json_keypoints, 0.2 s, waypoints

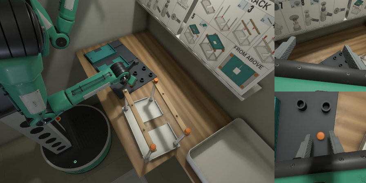R 450 -139 864, 45 17 -88, 36 -93 1, 41. L 556 155 1233, 75 -45 -48, -54 -84 -6, 110. Base. Camera 137 -609 1610, 34 44 -83, 84 -54 6
{"right": {"points": [396.6, -159.6, 969.8, 439.3, -111.1, 864.2, 461.3, -167.5, 864.6]}, "left": {"points": [465.5, 209.6, 1290.8, 520.4, 100.7, 1229.4, 591.0, 209.6, 1237.1]}, "base": [0.0, 0.0, 0.000]}

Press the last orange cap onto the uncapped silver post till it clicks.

{"right": {"points": [399.9, -158.3, 949.0, 442.7, -109.8, 843.5, 464.7, -166.2, 843.9]}, "left": {"points": [465.9, 209.4, 1290.6, 520.7, 100.6, 1229.2, 591.4, 209.4, 1236.9]}}
